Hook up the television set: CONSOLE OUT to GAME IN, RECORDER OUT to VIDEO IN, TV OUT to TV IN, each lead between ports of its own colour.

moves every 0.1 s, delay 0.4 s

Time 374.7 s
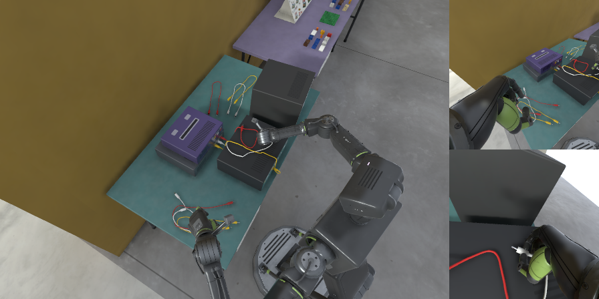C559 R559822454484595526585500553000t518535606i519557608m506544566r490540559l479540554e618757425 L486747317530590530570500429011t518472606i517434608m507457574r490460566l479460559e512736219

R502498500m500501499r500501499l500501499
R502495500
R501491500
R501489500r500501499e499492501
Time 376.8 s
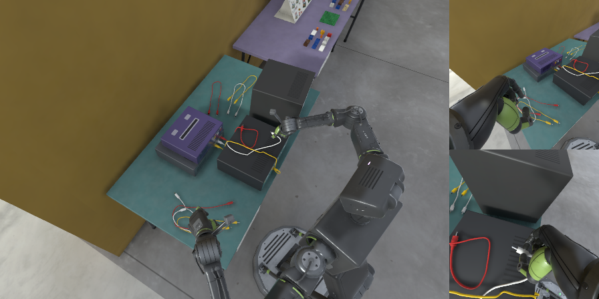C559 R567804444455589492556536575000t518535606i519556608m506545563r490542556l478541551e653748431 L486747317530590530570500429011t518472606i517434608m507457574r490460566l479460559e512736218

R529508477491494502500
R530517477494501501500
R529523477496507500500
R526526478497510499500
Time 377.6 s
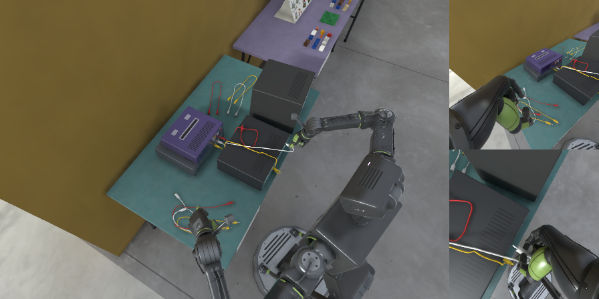C559 R585808427449578464538559571000t519535606i519556608m506545563r490542556l478541551e676747425 L486747317530590530570500429011t518472606i517434608m507457574r490460566l479460559e512736219

hold
hold
hold
Rt497520487r499501499
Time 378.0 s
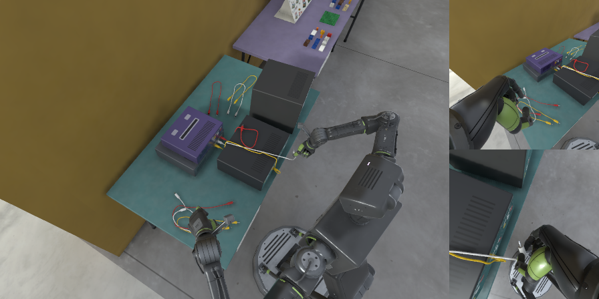C559 R592817420444576468548562563002t522533607i519555608m506545563r490542556l478541551e681749423 L486747317530590530570500429011t518472606i517434608m507457574r490460566l479460559e512736219

hold
Rt499520487i504482487
Rt501516491i503485491l500501499
Rt501512494i502489494m500501499
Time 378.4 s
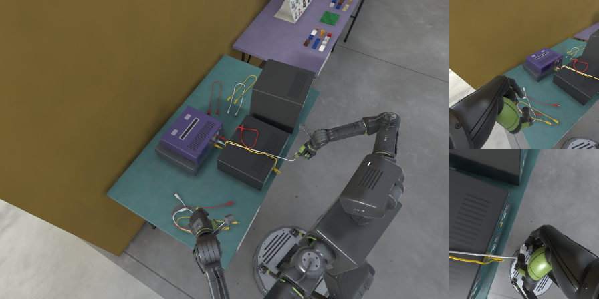C559 R593818419444576468548562562002t521533608i519556608m506545563r490542556l478541551e682749422 L486747317530590530570500429011t518472606i517434608m507457574r490460566l479460559e512736219

Rt501510495i502491495
R499499500
R499499501
hold
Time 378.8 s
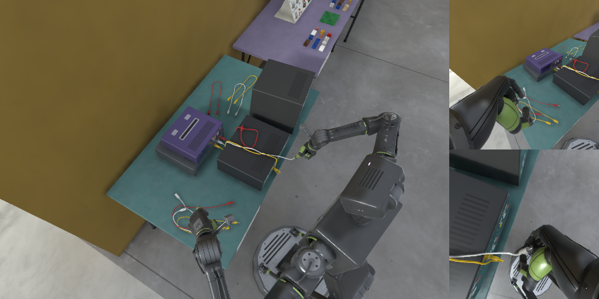C559 R594818419444576468548562562001t517534607i519556608m506545563r489543555l478542551e682749422 L486747317530590530570500429011t518472606i517434608m507457574r490460566l479460559e512736219

hold
hold
R499499499501496499500
R498499499501491499500
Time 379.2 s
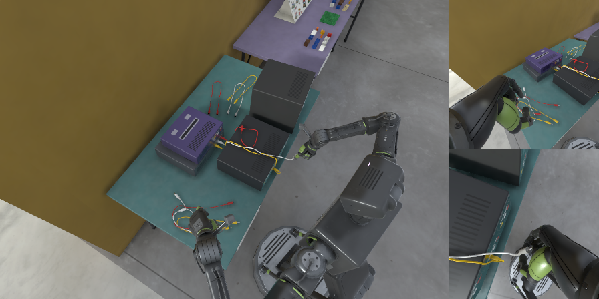C559 R593818419444576468548562562002t517534607i519556608m506546562r489543555l478542550e681749423 L486747317530590530570500429011t518472606i517434608m507457574r490460566l479460559e512736219

R498498499502486499500
R497497500502483499500
R497497500502481499500
R497497499503481499500
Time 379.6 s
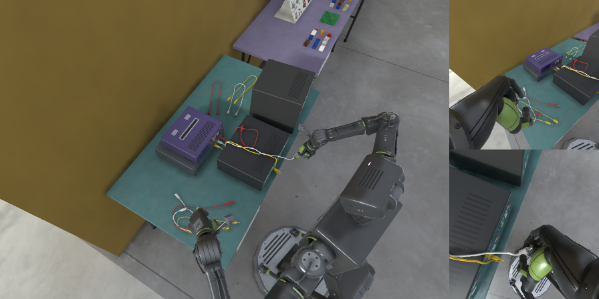C559 R593818419447577465545561566002t517534607i519556608m506546562r489543555l478542550e681749423 L486747317530590530570500429011t518472606i517434608m507457574r490460566l479460559e512736219

R497498499503482500500
R497498499503482500500
R498498499503482500500
R498498499502482500500e496496502
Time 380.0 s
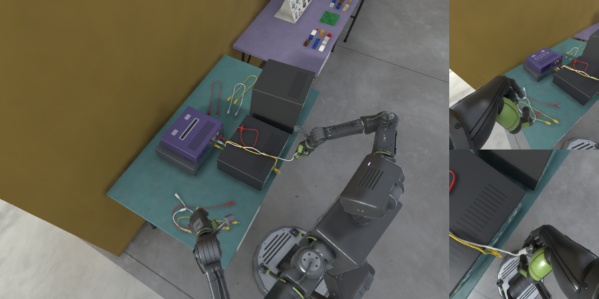C559 R592817419458579456529558576002t517534607i519556608m506546562r489543555l478542550e680749423 L486747317530590530570500429011t518472606i517434608m507457574r490460566l479460559e512736219

R497498499502482500500
R497498500503482500500
R498498499502482500500
R498497499502481501500
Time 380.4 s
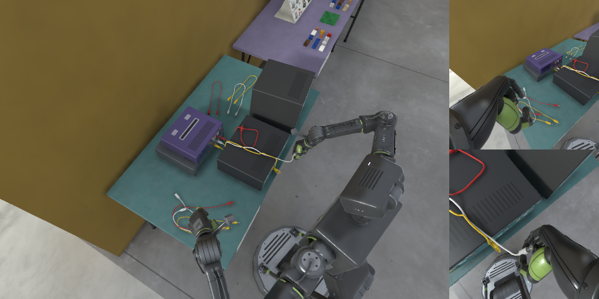C559 R591817418472582450507554584002t517534607i519556608m506546562r489543555l478542550e678749424 L486747317530590530570500429011t518472606i517434608m507457574r490460566l479460559e512736219

R498498499502481501500
R498498499502482501500
R498498499502482501500
R499499499502482501500
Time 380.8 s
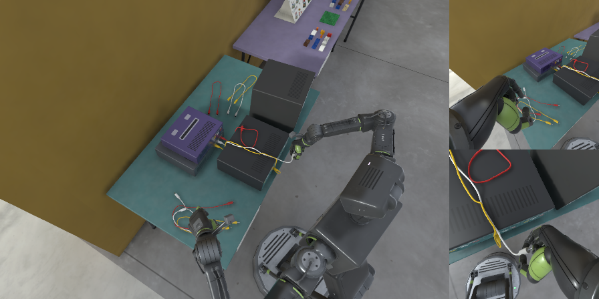C559 R590816418488584446479551584002t517534607i519556608m506546562r489543555l478542550e676748425 L486747317530590530570500429011t518472606i517434608m507457574r490460566l479460559e512736219

R499499499501481501500
R499499499501481501500t502511494m500499501l501499501
R499499499501482502500
R499499498501482502500
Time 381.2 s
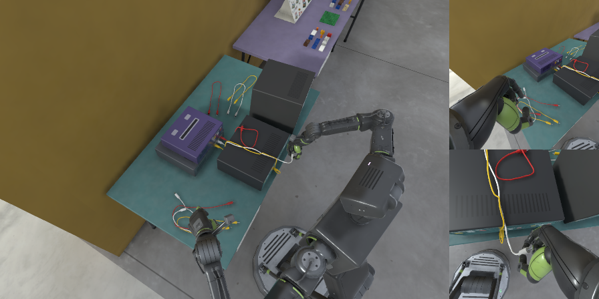C559 R589816417503585448456548576002t517534607i519556608m506546562r489543555l478542550e675748426 L486747317530590530570500429011t518472606i517434608m507457574r490460566l479460559e512736219

R500500498501481501500
R500500498501481501500
R500499499500482501500
R500499499500482501500e492496503
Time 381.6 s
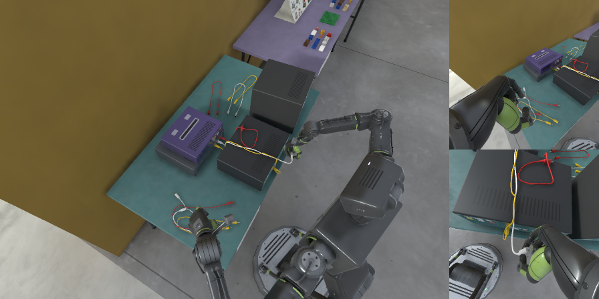C559 R589816417514586451438546563002t518534607i519556608m506545563r489543555l478542551e673749426 L486747317530590530570500429011t518472606i517434608m507457574r490460566l479460559e512736219

R500499498500481501500
R500499498500481501500
R500500498500482501500
R500500498500482501500
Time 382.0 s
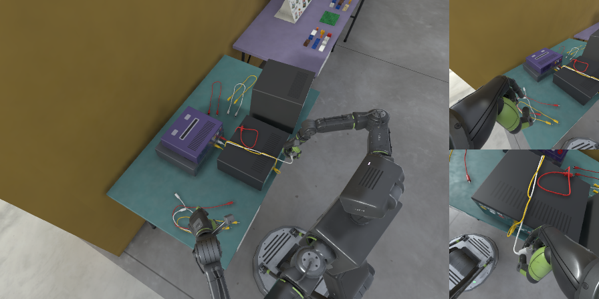C559 R589816417527587458421545541002t518534607i519556608m506545563r489543555l478542551e670748427 L486747317530590530570500429011t518472606i517434608m507457574r490460566l479460559e512736219

R501500499500481501500
R501500498500481501500
R501500498499481501500
R502500499499481500500
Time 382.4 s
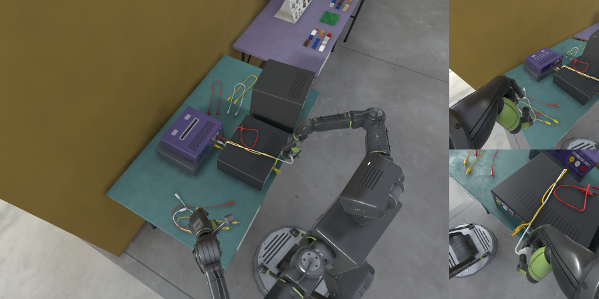C559 R588816417537587468412543517002t518534607i519556608m506545563r489543555l478542551e667749428 L486747317530590530570500429011t518472606i517434608m507457574r490460566l479460559e512736219

R501501499499482500500
R501501498500482500500
R502500498500481500500
R503500498499481500500
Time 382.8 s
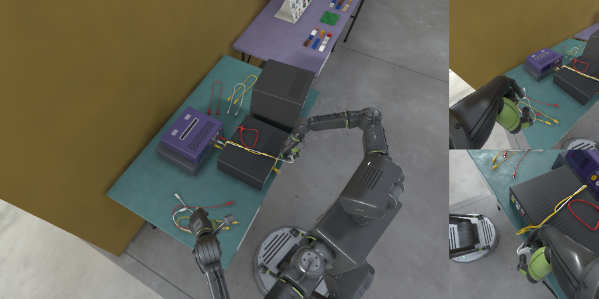C559 R588817417544588479410542491002t518534607i519556608m506545563r489543555l478542551e663750429 L486747317530590530570500429011t518472606i517434608m507457574r490460566l479460559e512736219

R504501497499481500500
R504502497499482500500
R505502497499482500500
R506501496500482500500
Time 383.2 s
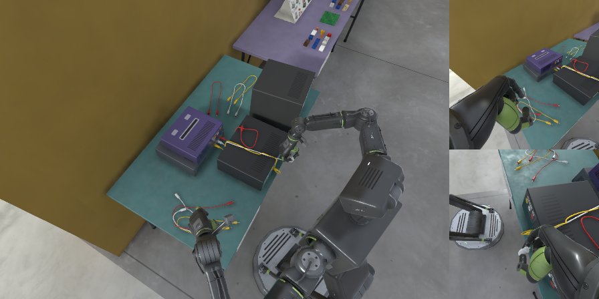C559 R589817417548587491416542465002t518534607i519556608m506545563r489543555l478542551e659751430 L486747317530590530570500429011t518472606i517434608m507457574r490460566l479460559e512736219

R507501495500482500500t500506497i500495498e494498501
R509502494500484499500t500508496i501493497
R508501495500489500500t499501502i500500502m500499512r501497511l501498509
Rt499502502
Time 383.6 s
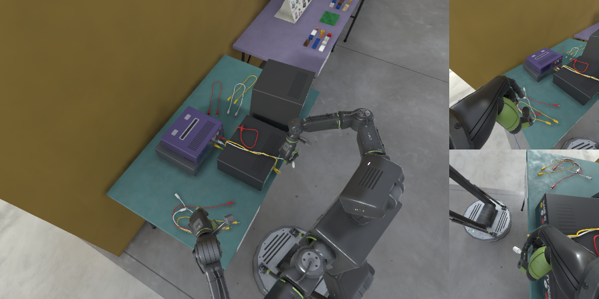C559 R590818416548587504429542443000t519540604i520551605m506545563r489543555l478542551e656752430 L486747317530590530570500429011t518472606i517434608m507457574r490460566l479460559e512736219

Rt500503501
R501499500500500500500t501505497i501495497m500500501r500500501l500500501
Rt501504497i501495497m500500497r500500497l500500497
Rt500502498i500497498
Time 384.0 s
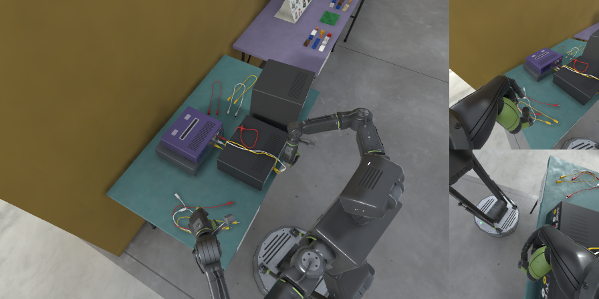C559 R593819414547587512440542432000t518540607i519552608m506543572r490540564l479539558e655752430 L486747317530590530570500429011t518472606i517434608m507457574r490460566l479460559e512736219

Ri500497499m500500497r500500497
Rt500501499i500498499m500500497r500500497l500501498
Rm500500497r499501498
hold
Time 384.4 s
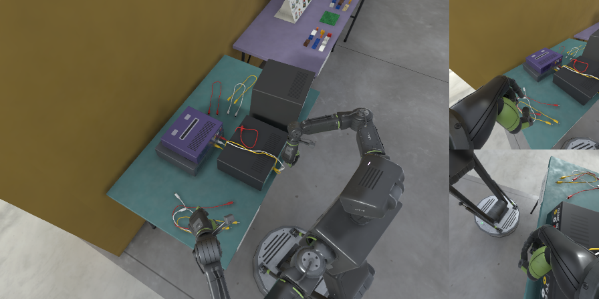C559 R593819414547587513440542432000t518540606i520551607m506543572r491540563l479539557e655752430 L486747317530590530570500429011t518472606i517434608m507457574r490460566l479460559e512736219

hold
hold
hold
hold
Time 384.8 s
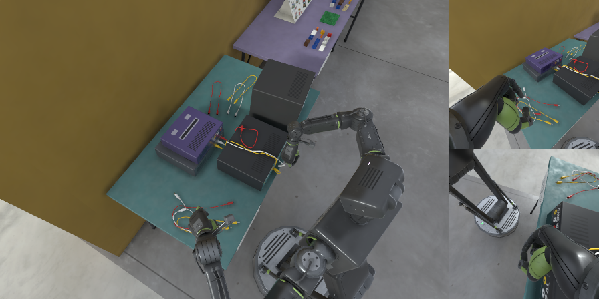C559 R593819414547587512440542432000t517539606i519551607m507544568r490541561l478540555e655752430 L486747317530590530570500429011t518472606i517434608m507457574r490460566l479460559e512736219

hold
hold
hold
Ri500499499
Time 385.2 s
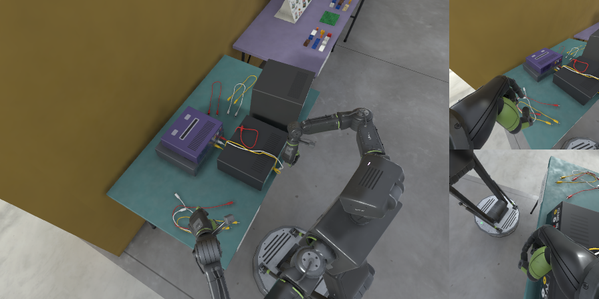C559 R593819414547587512440542432000t517539606i519551607m507543568r490541561l478540555e655752430 L486747317530590530570500429011t518472606i517434608m507457574r490460566l479460559e512736219

hold
hold
hold
hold
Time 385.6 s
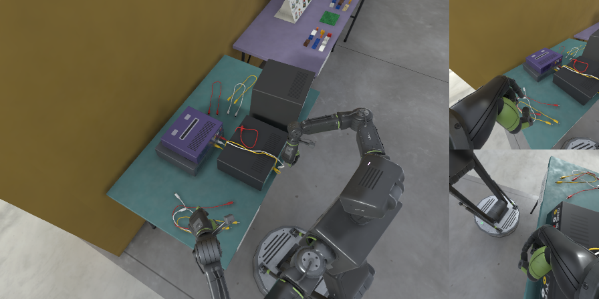C559 R593819414547587512440542432000t517539606i519551607m507543568r490541561l478540555e655752430 L486747317530590530570500429011t518472606i517434608m507457574r490460566l479460559e512736219

hold
Rt500501499
hold
hold
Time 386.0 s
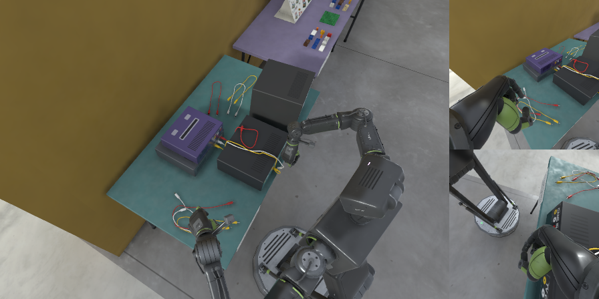C559 R593819414547587512440542432000t517540606i519551607m507543568r490541561l478540555e655752430 L486747317530590530570500429011t518472606i517434608m507457574r490460566l479460559e512736219

hold
hold
hold
hold
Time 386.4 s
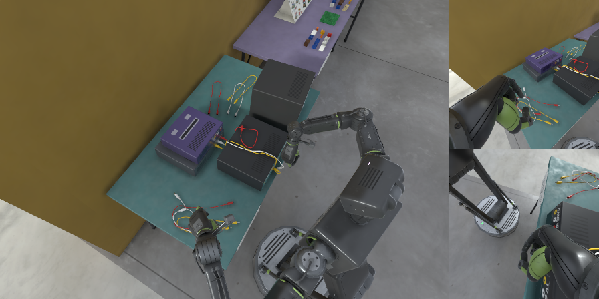C559 R593819414547587512440542432000t517539606i519551607m507543568r490541561l478540555e655752430 L486747317530590530570500429011t518472606i517434608m507457574r490460566l479460559e512736219

hold
R502499500500505500500
R503498500500510500500t500499500i500502500m500500501r500500501
R504498501499514499500t500494501i499509501m500500502r500500502l501499502
